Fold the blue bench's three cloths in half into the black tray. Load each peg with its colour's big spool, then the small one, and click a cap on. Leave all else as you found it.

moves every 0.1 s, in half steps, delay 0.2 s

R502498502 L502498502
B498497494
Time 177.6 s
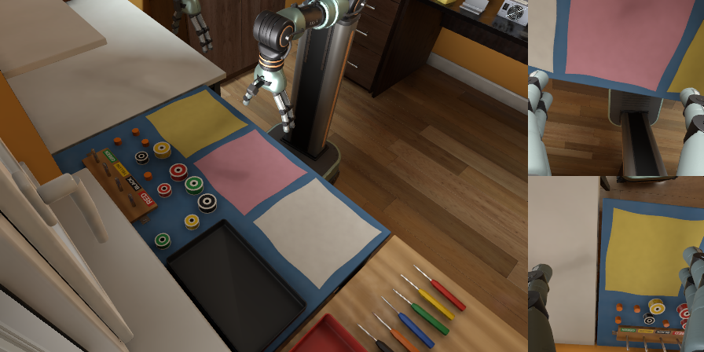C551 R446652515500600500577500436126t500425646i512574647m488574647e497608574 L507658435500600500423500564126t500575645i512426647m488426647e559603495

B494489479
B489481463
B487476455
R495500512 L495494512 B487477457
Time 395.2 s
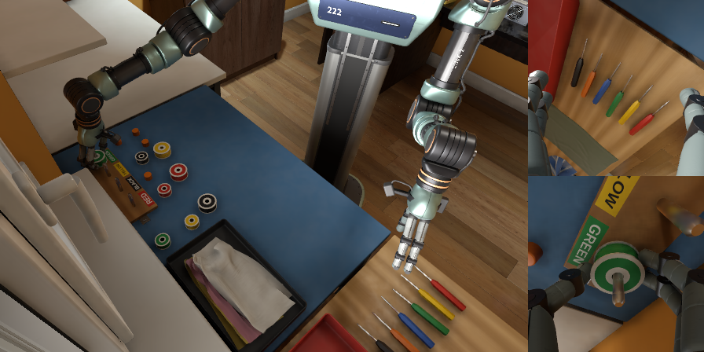C551 R383700428483598504478500402044t500469645i512530646m488530647e453624474 L579668342485591463534540585126t500575645i512426647m488426647e615651430

Rt500508499i500493499m500493499
Rt500501500i500499500m500499500
Rt500499500i500502500m500501500
Rt500498500i500503500m500503500
R502498502t500497500i500504500m500504500
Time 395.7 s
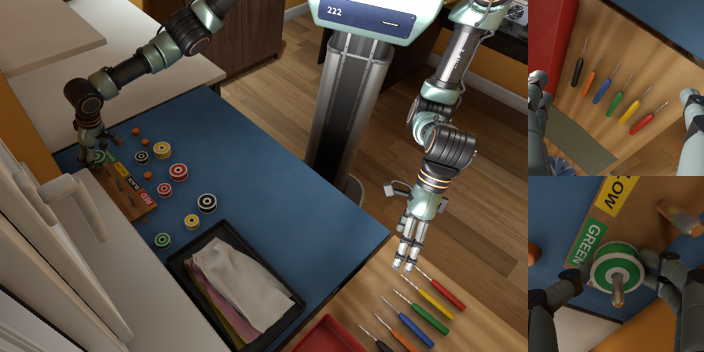C551 R383700428483598504478500402046t500468646i512531647m488531647e453624474 L580668342485592463534540585126t500575645i512426647m488426647e615651430

Rt500493500i500507500m500507500
hold
hold
hold
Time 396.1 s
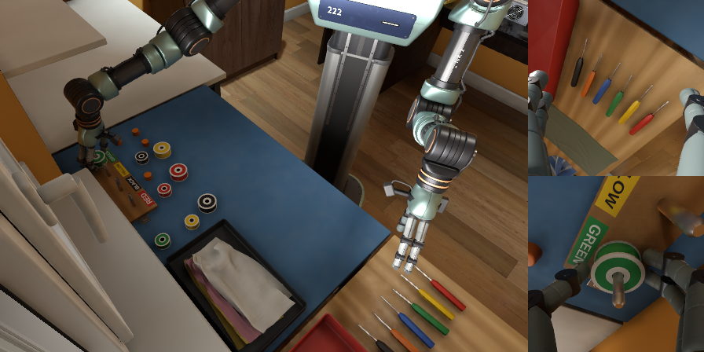C551 R383701428483598504478500402056t500463646i512536647m488536647e453624474 L580668342485591463534540585126t500575645i512426647m488426647e615651430

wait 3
R504490500t500498500i500502500m500502500
R504484500
R502474502t500498500i500502500
R502466502
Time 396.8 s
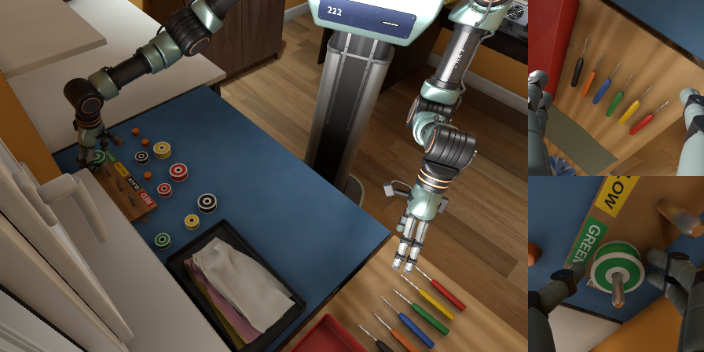C551 R383700428483598504478500402062t500460646i512539647m488539647e453624474 L580668342485592463534540585126t500575645i512426647m488426647e615651430

R504462502
R506460502
R508458504
R514462507
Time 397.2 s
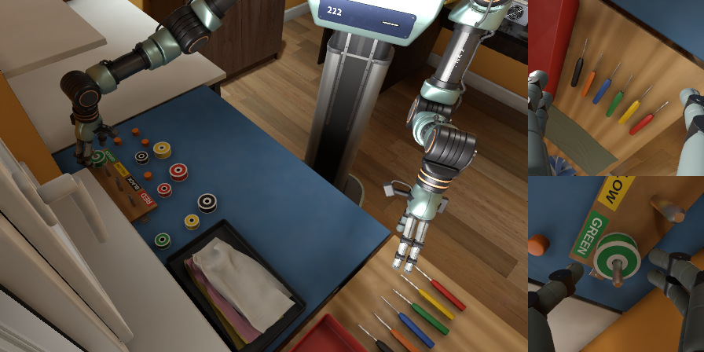C551 R383694428483598504478500402065t500458646i512540647m488541647e452624477 L580668342485591463534540585126t500575645i512426647m488426647e615651430

R519470509500498498500
R523480511500496498500
R533492512500488498500
R543498513500480498500
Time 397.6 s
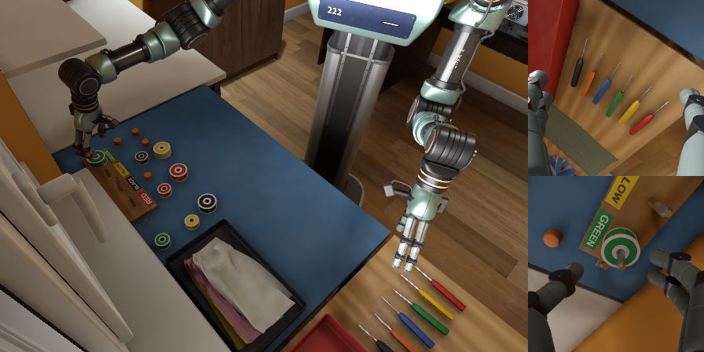C551 R385687429483598504479500402065t500458646i512540647m488541647e451624483 L580668342485592463534540585126t500575645i512426647m488426647e615651430

R553500515500472496500
R561502516498464496500
R561502518498462496500
R561502518500464496500
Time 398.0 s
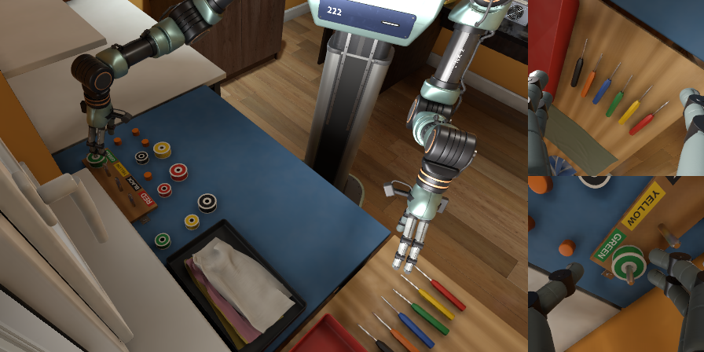C551 R393686431484599502492501400065t500458646i512540647m488541647e452626493 L580668342485592463534540585126t500575645i512426647m488426647e615651430

R557504518500470498500
R553506517498472500500
R551508517498474500500
R551508517500474500500
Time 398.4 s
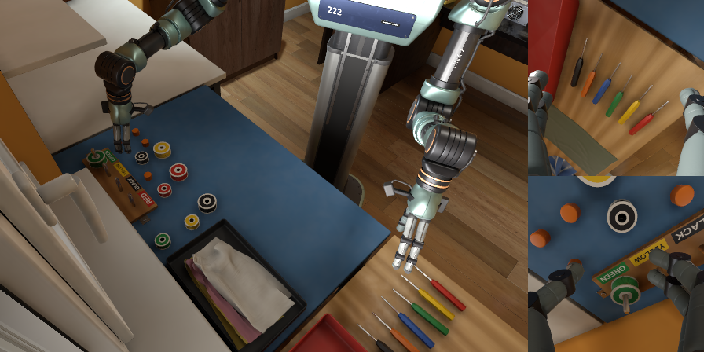C551 R406687435486599498518500402065t500458646i512540647m488541647e453626506 L580668342485592463534540585126t500575645i512426647m488426647e615651430

R553510519500474500500
R551512519498474502500
R551514519498476502500
R549514519500478502500
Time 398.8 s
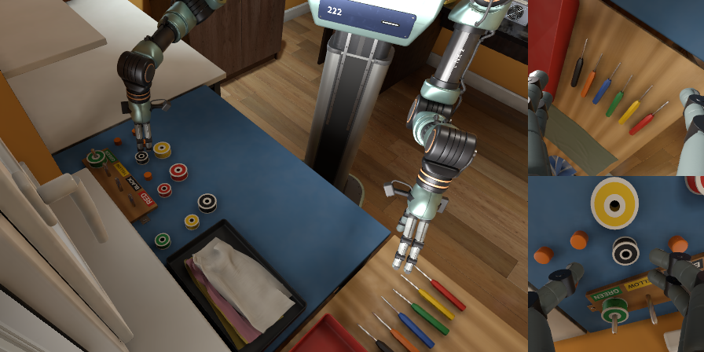C551 R417690438486599494537500407065t500458646i512540647m488541647e453623516 L580668342485592463534540585126t500575645i512426647m488426647e615651430

R535510514500482502500
R523506509500488502500
hold
R506500502
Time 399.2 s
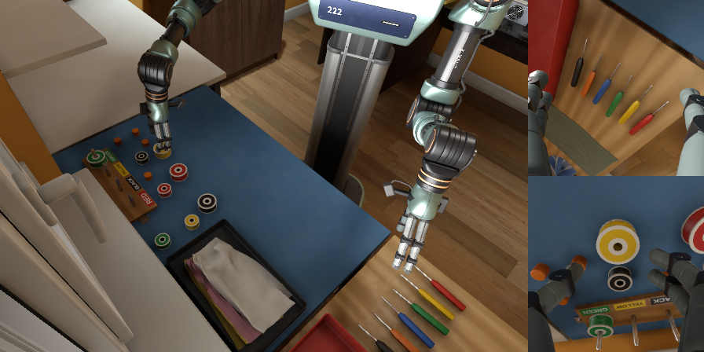C551 R426693442485599491552500415065t500458646i512540647m488541647e455621523 L580668342485591463534540585126t500575645i512426647m488426647e615651430

R502498500
hold
hold
hold
R502502502
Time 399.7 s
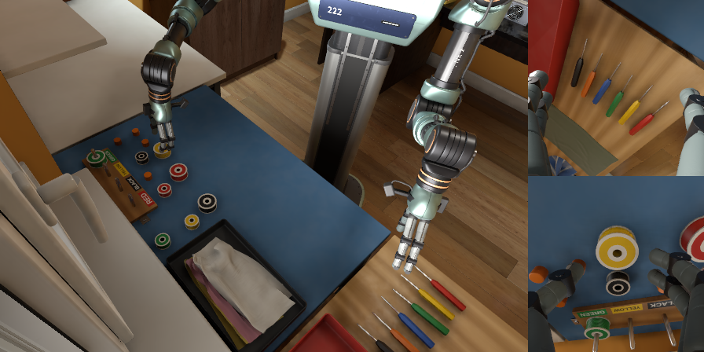C551 R427694442485598491554500416065t500458646i512540647m488541647e455621523 L580668342485591463534540585126t500575645i512426647m488426647e614651430

R502506502
R502512500
R502518500
R504522502
R504524502
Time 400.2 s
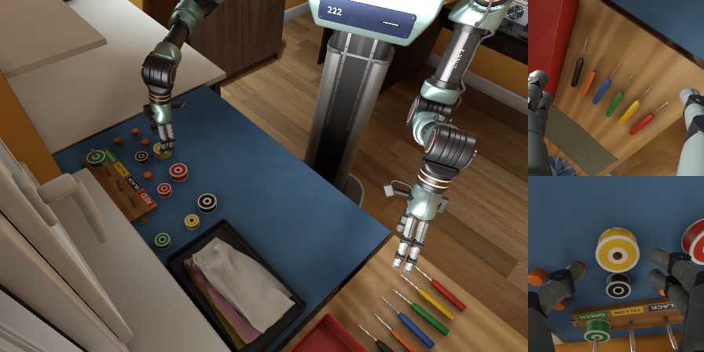C551 R427695442485598491554500416065t500458646i512540647m488541647e456623523 L580668342485591463534540585126t500575645i512426647m488426647e614651430

R504524502
R502522502
R502516500
R502508500
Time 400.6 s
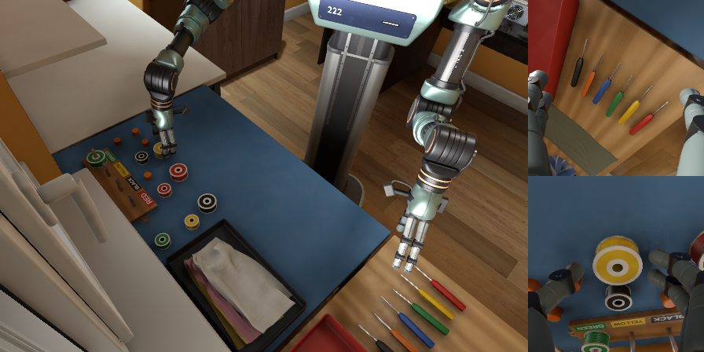C551 R428701442485599491554500416065t500458646i512540647m488541647e460627522 L580668342485592463534540585126t500575645i512426647m488426647e614651430

hold
hold
hold
Rt500505500i500495500m500495500
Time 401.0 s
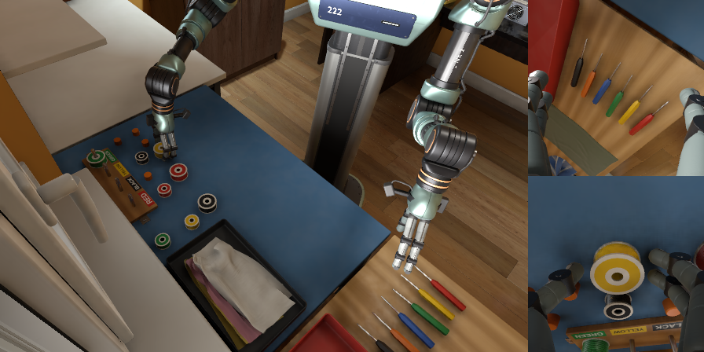C551 R428704442485598491554500416065t500458646i512540647m488541647e462629521 L580668342485592463534540585126t500575645i512426647m488426647e614651430

hold
Rt500505500i500495500
Rt500505500i500495500m500495500
Rt500505500i500495500m500495500
Rt500505500i500495500m500495500
Rt500505500i500495500m500494500
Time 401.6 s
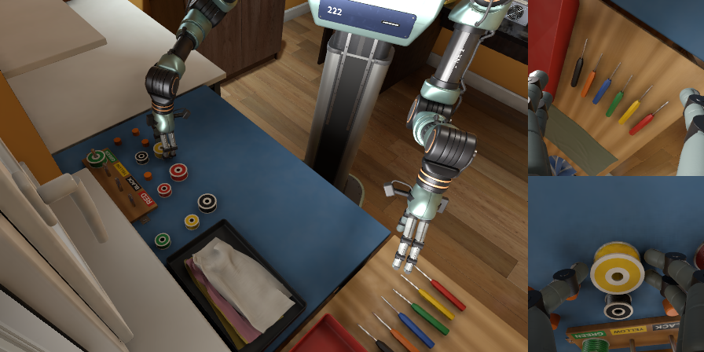C551 R428704442485598491554500416055t500464646i512535647m488536647e462629521 L580668342485592463534540585126t500575645i512426647m488426647e615651430

Rt500505500i500495500m500498500
Rt500501500i500495500m500500499
Rt500503499i500498499m500497499
Rt500509497i500494498m500491498
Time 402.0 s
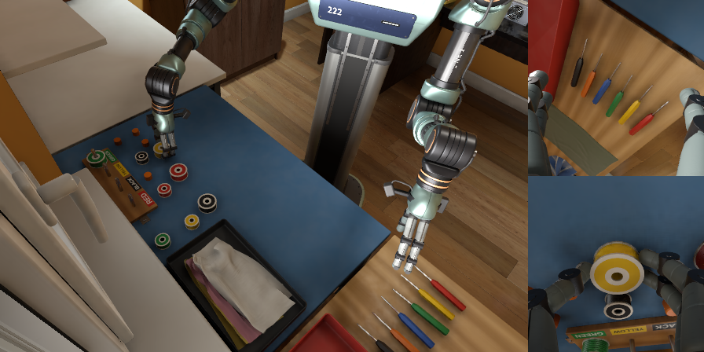C551 R428704442485598491554500416046t500468646i512530647m488533647e462629521 L580668342485591463534540585126t500575645i512426647m488426647e615651430

Rt500516495i500489497m500487497
Rt500518495i500487497m500486497
Rm500486497
Rt500516496
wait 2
R502492500
R502484500
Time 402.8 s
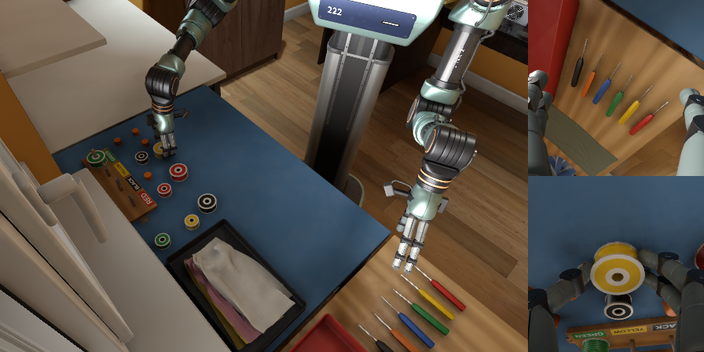C551 R428704442485598491554500416043t500470645i512529646m488531646e462629521 L580668342485592463534540585126t500575645i512426647m488426647e614651430

R502472502
R500464500
R496462498500498500500
R494464494500496498500
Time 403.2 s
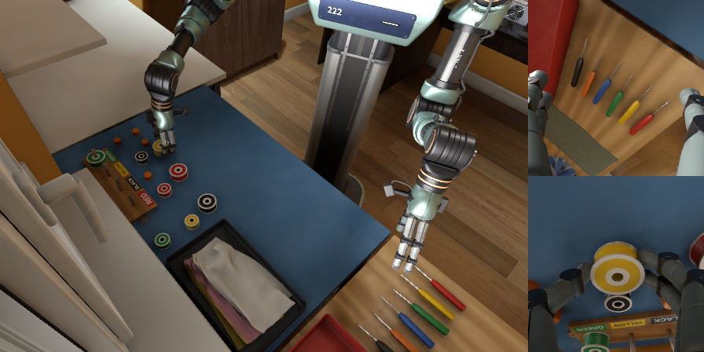C551 R428700442485598491554500416043t500470645i512529646m488531646e460627522 L580668342485592463534540585126t500575645i512426647m488426647e614651430

R483466485500490498500
R471466476500482498500
R464470468502474498500
R456472463502470498500
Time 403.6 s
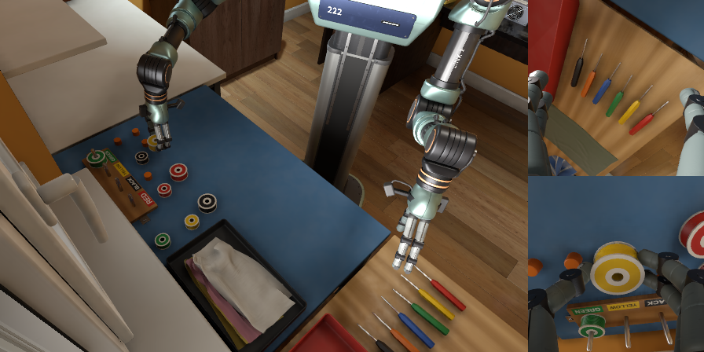C551 R425693440487599490558500419043t500470645i512529646m488531646e455623521 L580668342485591463534540585126t500575645i512426647m488426647e614651430

R456476463502468498500
R458478465502468498500
R458478465500468500500
R456478467500468502500
